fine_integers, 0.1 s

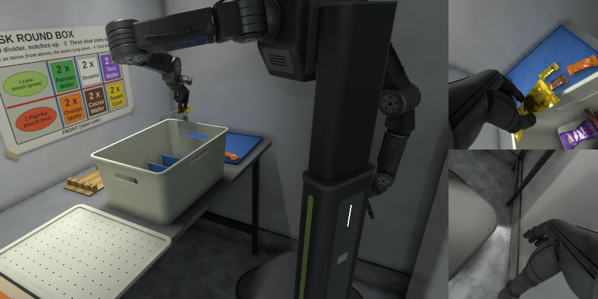R -40 -269 572, -21 0 -98, 98 0 -21, 81, tips 13 -10 103, 18 89 104, 3 90 105, -11 90 102, -24 88 86. L 463 242 978, 3 11 -99, -65 75 7, 9, tips 13 -24 104, 13 -55 105, 5 -36 61, -8 -34 55, -18 -33 49. Base. Camera -624 703 1317, 79 -47 -41, -52 -85 -3
-3967,-26932,57244,-21111,-21075,2209,8060,1254,-1045,10326,1773,8906,10424,333,8967,10526,-1053,8998,10215,-2366,8789,8573,46269,24236,97760,-10704,28820,1514,883,1254,-2414,10444,1256,-5466,10531,543,-3649,6105,-821,-3352,5475,-1792,-3296,4901,0,0,0

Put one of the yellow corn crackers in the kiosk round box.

-3965,-26929,57247,-21103,-21070,2214,8060,1252,-1034,10330,1776,8898,10428,330,8961,10529,-1056,8989,10218,-2368,8783,8577,39751,22838,97709,-9544,30345,1647,738,1257,-2519,10410,1269,-5297,10487,537,-3657,6125,-826,-3347,5480,-1721,-3309,4825,6,-9,4
